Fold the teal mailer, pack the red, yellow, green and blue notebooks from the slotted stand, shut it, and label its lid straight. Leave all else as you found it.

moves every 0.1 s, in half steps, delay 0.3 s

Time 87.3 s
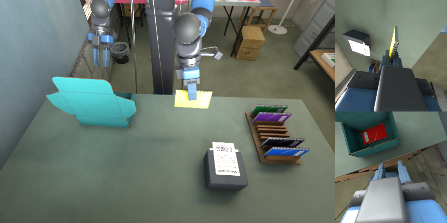C553 R428624402489582444402500518037e435563514 L524614347518596480503520598012e538583431

L369510521497502502500
L369510521
L370510520497500502500
L371510517495500503500
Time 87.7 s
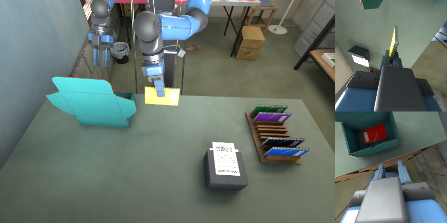C553 R428624402489582444402500518037e435563514 L496616352517596478503522598012e533582427

L368512517494502501500
L369514509491502501500
L372516503487502498500
L390516495482502497500
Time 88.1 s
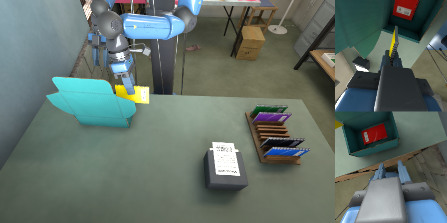C553 R428624402489582444402500518037e435563514 L467619356516595474503526597012e521580421

L414516483477502497500
L450510485486502499500
hold
L499500498498500501500
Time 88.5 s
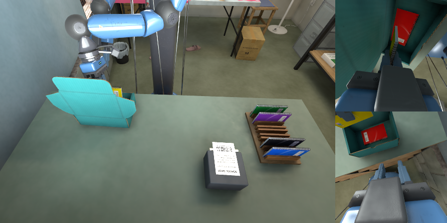C553 R427624402490582444402500518037e435563514 L442622356518591463505536593012e503572416

hold
L500502500
L498524497496500500500
L498552492493500500500
